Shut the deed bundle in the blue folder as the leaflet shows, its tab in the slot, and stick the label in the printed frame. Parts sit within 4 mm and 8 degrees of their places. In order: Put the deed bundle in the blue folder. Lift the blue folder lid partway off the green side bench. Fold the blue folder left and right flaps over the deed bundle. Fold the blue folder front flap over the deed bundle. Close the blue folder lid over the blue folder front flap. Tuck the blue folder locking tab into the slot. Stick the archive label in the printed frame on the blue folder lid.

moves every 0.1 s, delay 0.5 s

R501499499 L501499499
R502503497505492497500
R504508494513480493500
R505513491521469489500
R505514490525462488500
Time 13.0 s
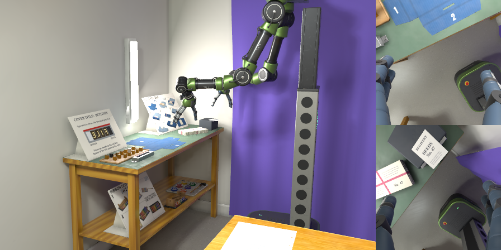C510 R565600999489599506595509530126t500425646i512574647m488574647e637538932 L497600841484596522583501556126t500575645i512426647m488426647e577533810

R504512491526460488500
R503509493525458488500
R501506495524458488500
R499503496523457488500
R497500498522456488500
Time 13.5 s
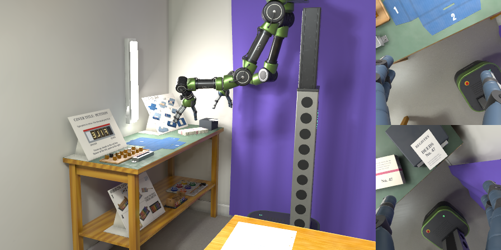C510 R567604999495597523582491557126t500425646i512574647m488574647e637538928 L497600841484596522583501556126t500575645i512426647m488426647e577533810

R495498499520456488500
R494496499519455488500
R493495498518455488500
R493494498517455488500
R493494497516455487500
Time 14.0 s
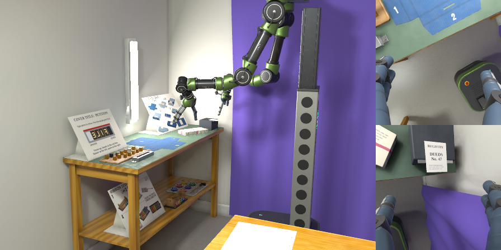C510 R566606998487585551530454583126t500425646i512574647m488574647e639540922 L498600841484596522583501556126t500575645i512426647m488426647e577533810

R493493497515454486500
R494494496513454486500
R495494496512454485500
R498495495511454484500
R500495495510454483500
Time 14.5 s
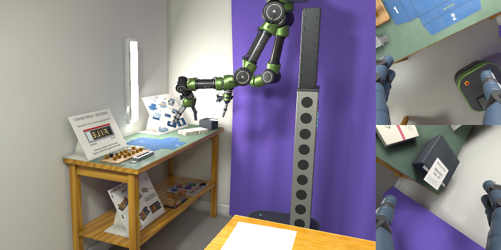C510 R563604997464574556467433567126t500425646i512574647m488574647e641540920 L497600841484596522583501556126t500575645i512426647m488426647e577533810

R503495494509454483500
R505496495508454482500
R508497495508454481500
R511497495507454480500
R514498495506454480500
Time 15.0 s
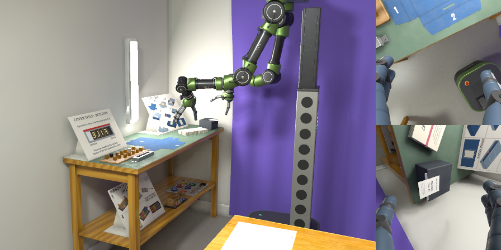C510 R560602995447576538422439515126t500425646i512574647m488574647e641540920 L497600841484596522583501556126t500575645i512426647m488426647e577533810

R516498496506455479500
R517498496505455478500
R518498497505455478500
R518498498505455478500
R518498499505456478500
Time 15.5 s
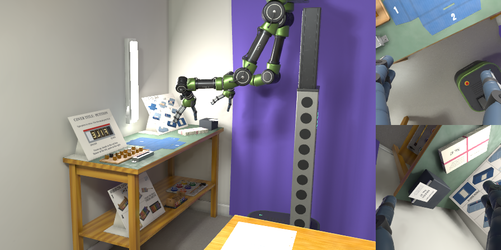C510 R563601993453588512420463453126t500425646i512574647m488574647e640540920 L497600841484596522583501556126t500575645i512426647m488426647e577533810

R517497499506456477500
R515497499506456477500
R512497498507455477500
R508497498507455478500
R505497498508455478500
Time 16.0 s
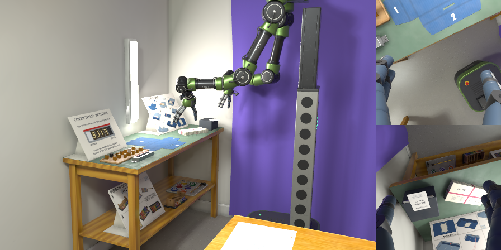C510 R571601991482598496460489409126t500425646i512574647m488574647e639540921 L497600841484596522583501556126t500575645i512426647m488426647e577533810

R501497497508456479500
R497497496509456479500
R496497496508465484500
R497498497505478491500
hold
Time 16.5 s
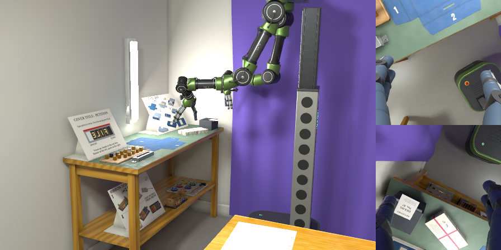C510 R576600991517598505524501403126t500425646i512574647m488574647e640540918 L497600841484596522583501556126t500575645i512426647m488426647e577533810

hold
hold
hold
hold
hold
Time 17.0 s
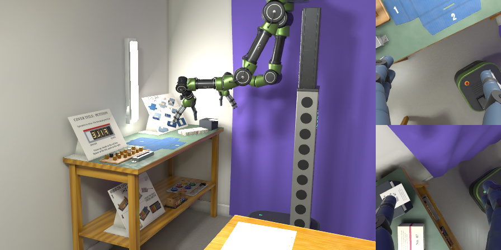C510 R575599990530592525564500423126t500425646i512574647m488574647e642541916 L497600841484596522583501556126t500575645i512426647m488426647e577533810

R502499499
R503499499
hold
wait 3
B505504499
B514509497
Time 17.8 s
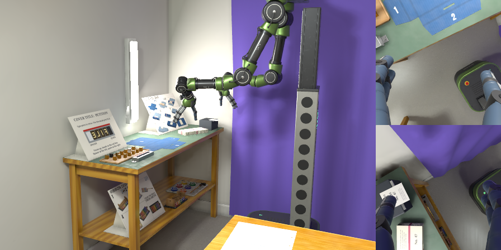C510 R576599990530592525564500423126t500425646i512574647m488574647e643541915 L497600841484596522583501556126t500575645i512426647m488426647e577533810

B524516495
B533522494
B540528493
B547532491
B552535490
B555537489
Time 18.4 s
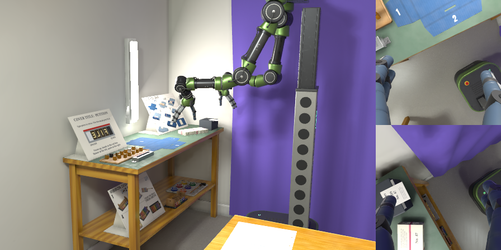C510 R572599990529592525563500423126t500425646i512574647m488574647e637541914 L493599841483596522583502556126t500575645i512426647m488426647e571533809

B556537489
L502499500 B556537489
B554536490
B551534490
B546531491
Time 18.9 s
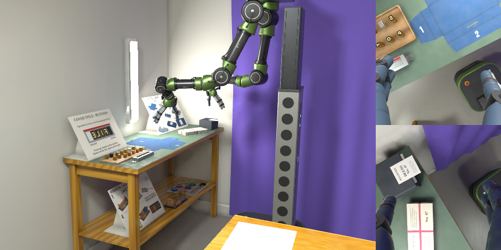C510 R544599984531592524561500420126t500425646i512574647m488574647e611541907 L459600839485596522585501553126t500575645i512426647m488426647e541533804

B539527493
B530521495
B522515496
B512508497
hold
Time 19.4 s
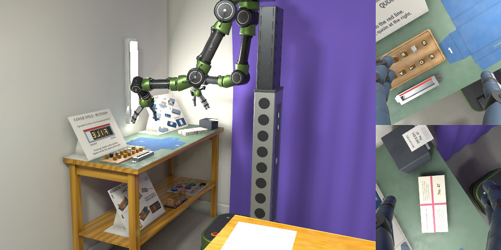C510 R520599980532592523558500418126t500425646i512574647m488574647e582541901 L430601838486596523587501550126t500575645i512426647m488426647e508533800

hold
hold
hold
hold
hold
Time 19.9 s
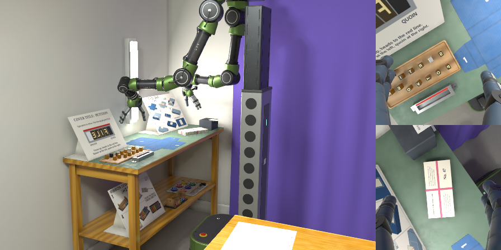C510 R510599979532592522557500418126t500425646i512574647m488574647e571541898 L419601837486596523587501549126t500575645i512426647m488426647e496534799

hold
hold
hold
hold
R501503500e498504501 L501503500e498503501
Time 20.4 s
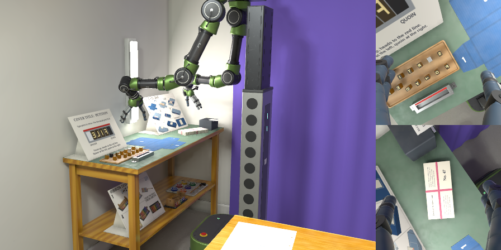C510 R511599979532592522557500418126t500425646i512574647m488574647e571541899 L419600838486596523587501549126t500575645i512426647m488426647e496533799

R500511500e498511501 L500511500e498510501
R500520500e498519501 L500520500e498519501
R500528499e499524501 L500528500e498524500
R501531499e499526501 L501530499e498526500
R501529499e499526501 L501529499e498526500
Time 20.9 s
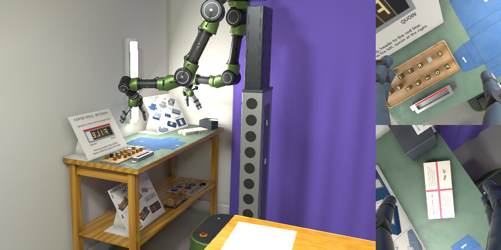C510 R511599979532592522557500418126t500425646i512574647m488574647e571541898 L419600838486596523587501549126t500575645i512426647m488426647e496533799

R501526500e499526501 L501526499e498526500
R501526500e499526501 L501526500e498526501
R501525500e499526501 L501525500e499526501
R501521500e499526501 L501521500e500526500
R501513500e499520500 L501513500e500520500
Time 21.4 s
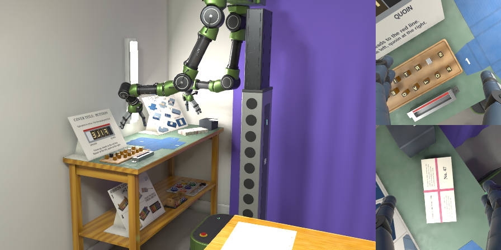C510 R510610979532592522557500418126t500425646i512574647m488574647e570550899 L419612838486596523587501549126t500575645i512426647m488426647e495543799

R501505499
hold
hold
L501500499
hold
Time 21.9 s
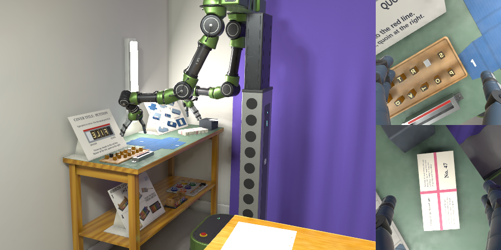C510 R511620979532592522557500418126t500425646i512574647m488574647e571561899 L419622838486596523587501549126t500575645i512426647m488426647e496554799

R500500500t500502500i500498500m500498500
R495500499t500506502i500496501m500496501
R490499497500499500500t500501500i500499500m500499500
R490499497t500507503i500495502m500495502
Rt500519504i500485504m500485504
Rt500501500i500499500m500499500
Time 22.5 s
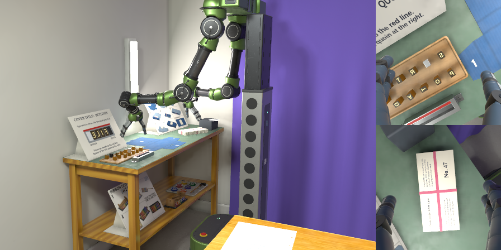C510 R511620979532592522557500418126t500425646i512574647m488574647e571562898 L419622838486596523587501549126t500575645i512426647m488426647e496555799

Rt500507501i500494501m500494501
Rt500492497i500506498m500506498
R501500499t500493497i500505498m500505498
R503509500
R505521502
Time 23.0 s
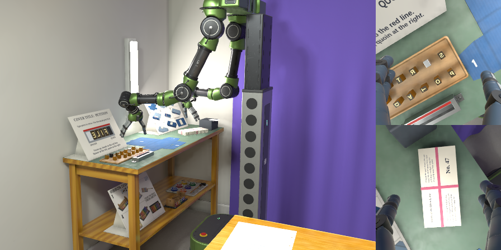C510 R507620978532592523558500418108t500439649i512564650m488564650e569562899 L419622838486596523587501549126t500575645i512426647m488426647e496555799

R508534504
R509541505
R508542504
R506539502
R503534501
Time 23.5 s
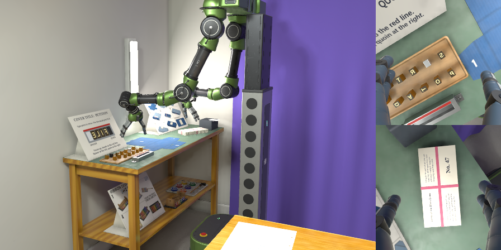C510 R508622978532592523558500418122t500430646i512569647m488569647e569562899 L419622838486596523587501549126t500575645i512426647m488426647e496555799

R501530500
R501521499
R501511499
hold
hold
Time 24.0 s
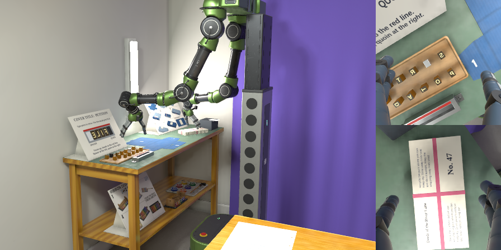C510 R511639980532592522557500418123t500429646i512570647m488570647e567562902 L419622838486596523587501549126t500575645i512426647m488426647e496555799

hold
R500499500500501500500t500506500i500494500m500494500
Rt500511500i500489500m500489500
Rt500511499i500490499m500490499
Rt500511499i500490499m500490499
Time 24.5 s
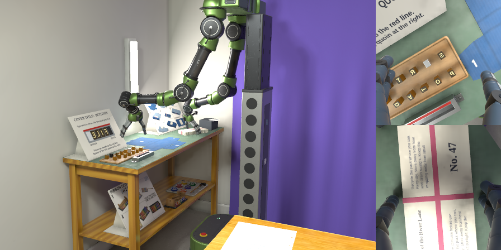C510 R511646980532592523558500418123t500429646i512570647m488570647e565561903 L419622838486596523587501549126t500575645i512426647m488426647e496555799

Rt500510500i500490500m500490500
Rt500509501i500493501m500493501
Rt500522500i500484501m500484501
Rt500535497i500474500m500474500
R501500500t500537496i500471499m500471499
Rt500538495i500468498m500468498
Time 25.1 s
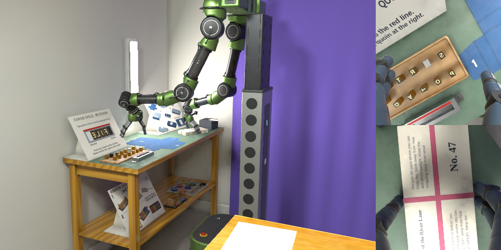C510 R510646980532592522557500418097t500443645i512557647m488557646e565561903 L419622838486596523587501549126t500575645i512426647m488426647e496555799

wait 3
R501499500
R501497500
R501493500
R501485500
R501477499
R501471499
R500470499
R500478499
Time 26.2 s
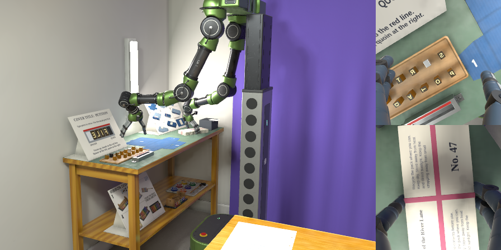C510 R511645980532592522557500418092t500446645i512556647m488556647e565561903 L419622838486596523587501549126t500575645i512426647m488426647e496555799

hold
hold
hold
R501498500
hold
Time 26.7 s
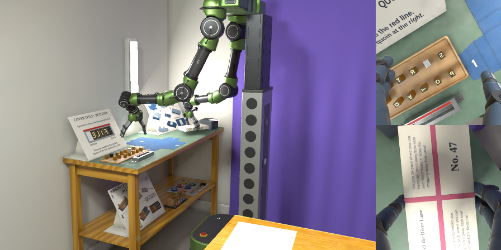C510 R511636980532592522557500418092t500446645i512556647m488556647e568562901 L419622838486596523587501549126t500575645i512426647m488426647e496555799

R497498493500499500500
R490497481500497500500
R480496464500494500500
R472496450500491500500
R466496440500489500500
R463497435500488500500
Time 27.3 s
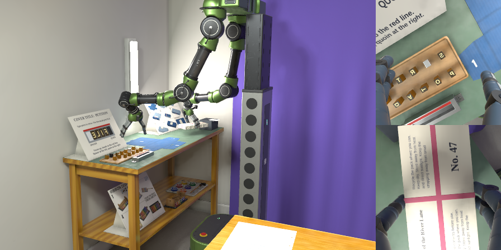C510 R511634980532592522557500418092t500446645i512556647m488556647e568562900 L419622838486596523587501549126t500575645i512426647m488426647e496555799

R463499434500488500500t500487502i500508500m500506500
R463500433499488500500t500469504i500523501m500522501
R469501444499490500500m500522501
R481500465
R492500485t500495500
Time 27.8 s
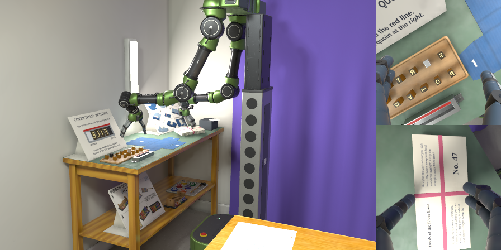C510 R500633963530592526566500425037t500476642i512530646m488531646e570562896 L419622838486596523587501549126t500575645i512426647m488426647e496555799

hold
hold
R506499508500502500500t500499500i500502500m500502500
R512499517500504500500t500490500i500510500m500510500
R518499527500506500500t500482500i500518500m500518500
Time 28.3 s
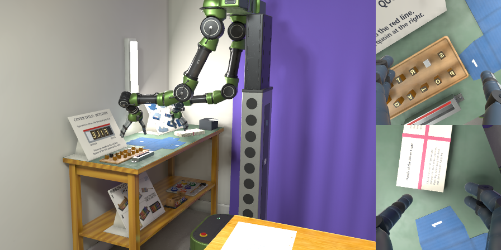C510 R487633941526592531576500435082t500450646i512549646m488549647e568562894 L419622838486596523587501549126t500575645i512426647m488426647e496555799

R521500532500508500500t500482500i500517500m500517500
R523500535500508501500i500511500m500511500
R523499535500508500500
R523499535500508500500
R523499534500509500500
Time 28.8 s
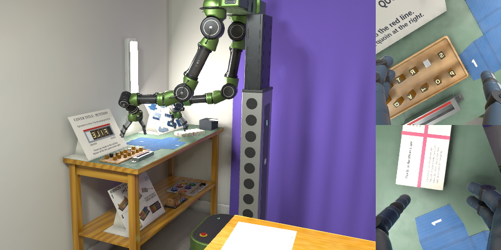C510 R489633943527592529574500433095t500444646i512555647m488555647e569562895 L419622838486596523587501549126t500575645i512426647m488426647e496555799

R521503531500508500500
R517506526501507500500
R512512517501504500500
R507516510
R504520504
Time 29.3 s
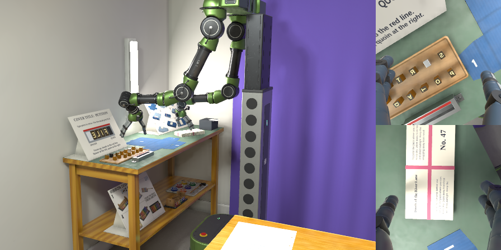C510 R498633958530592525565500424124t500428646i512570647m488570647e570562896 L419622838486596523587501549126t500575645i512426647m488426647e496555799

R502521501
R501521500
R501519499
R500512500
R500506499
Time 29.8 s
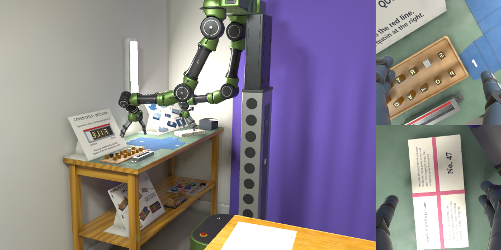C510 R504637967532592523559500420124t500428646i512570647m488570647e568562898 L419622838486596523587501549126t500575645i512426647m488426647e496555799

hold
hold
hold
R502499500t500508500i500492500m500492500
Rt500511500i500488500m500489500
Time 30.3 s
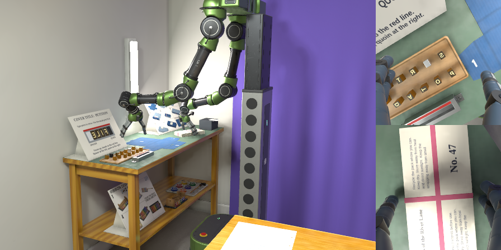C510 R503645967531592523560500420124t500428646i512570647m488570647e566562899 L419622838486596523587501549126t500575645i512426647m488426647e496555799

R502499500500501500500t500511500i500489500m500489500
Rt500510499i500489499m500490499
Rt500510500i500496500m500491500
Rt500504500i500495500m500496500
Rt500506501i500494501m500496501
Rt500520501i500483501m500485501
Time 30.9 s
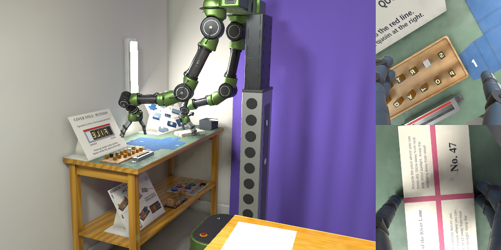C510 R504645967531592523560500420107t500437646i512560647m488561647e566562899 L419622838486596523587501549126t500575645i512426647m488426647e496555799

Rt500534498i500473500m500474500
Rt500537496i500471499m500471499
Rt500538495i500469498m500470498
hold
Rm500469498
hold
R501497499
R501493499
R501485499
R500477500
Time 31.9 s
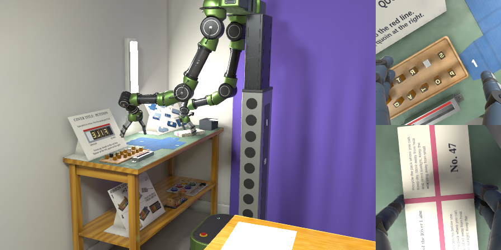C510 R504645967532592523559500419092t500445645i512555647m488555647e566562899 L419622838486596523587501549126t500575645i512426647m488426647e496555799

R500471500
R500470499
R501478499
hold
hold
hold
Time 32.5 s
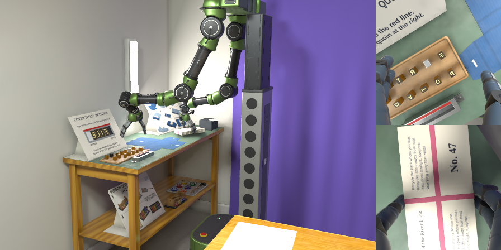C510 R504639967532592523559500419092t500445645i512555647m488555647e568562898 L419622838486596523587501549126t500575645i512426647m488426647e496555799

hold
hold
R494498488500497500500
R486497475500495500500
R475496457500491500500
R469495446500489500500
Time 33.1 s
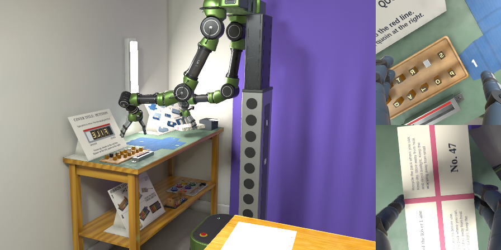C510 R504634967532592523559500419092t500445645i512555647m488555647e570562897 L419622838486596523587501549126t500575645i512426647m488426647e496555799

R465496439500487501500
R463497436500487501500
R463498435499487500500
R462498435499487500500
R462498435499487500500
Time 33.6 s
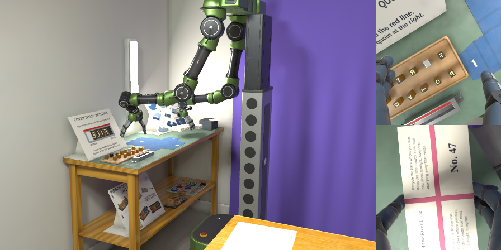C510 R497634955530592526566500425092t500445645i512555647m488555647e570562896 L419622838486596523587501549126t500575645i512426647m488426647e496555799

R462498435499487500500
R463498435499487500500
R463498435499487500500
R464498437499487501500
R466498441499488501500
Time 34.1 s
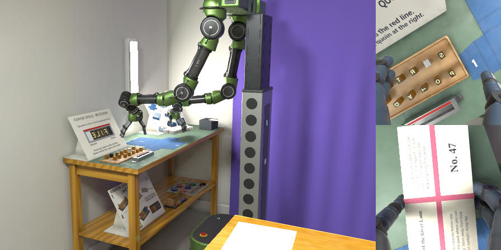C510 R480633929524592532579500439092t500445645i512555647m488555647e565562893 L419622838486596523587501549126t500575645i512426647m488426647e496555799

R473501453499490501500
R481504466500493500500
R490504482
hold
hold
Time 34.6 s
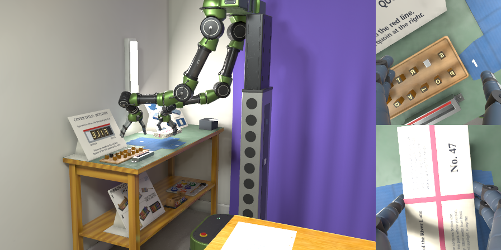C510 R464633902517592535589500455092t500445645i512555647m488555647e553559888 L419622838486596523587501549126t500575645i512426647m488426647e496555799

hold
hold
hold
hold
hold
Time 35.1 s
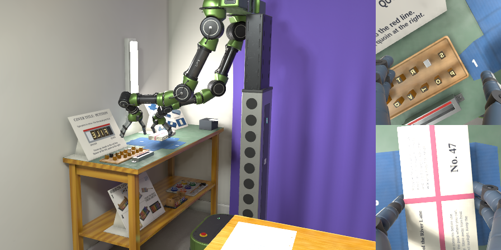C510 R459634893516592537592500460092t500445645i512555647m488555647e547557884 L419622838486596523587501549126t500575645i512426647m488426647e496555799

hold
R501501501 L501501500
R501507501e500509500 L501508500e498508501
R501515501e500517500 L501515500e498516500
R501519500e500523500 L501520500e499522500
R501516500e500519500 L501516501e499518500
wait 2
